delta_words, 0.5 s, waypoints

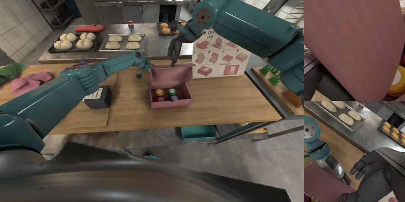R 93 291 427, -19 97 -15, -9 14 99, 44, tips 16 17 124, 21 77 125, 4 77 125. L 57 487 475, 21 98 -1, -97 21 -14, 96, tips 15 12 123, 21 -106 124, 4 -106 125. Base. Camera 541, 0 83 55, 100 0 0

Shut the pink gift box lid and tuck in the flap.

R right 2 down 33 near 15 tipaway 0 open 1t499499500i500500500m500500500 L right 0t500500500i500500500m500500500
